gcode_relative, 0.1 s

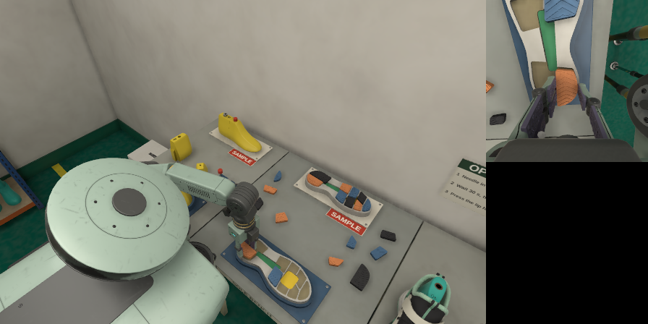R 409 -35 67, 0 0 -100, -100 6 0, 36. Base. Camera 56 -383 916, 52 50 -69, 67 -74 -3

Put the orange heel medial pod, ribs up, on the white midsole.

G91 G1 X-0.2 Y0.0 Z-2.2 A0.0 B0.0 C0.0 S26.7
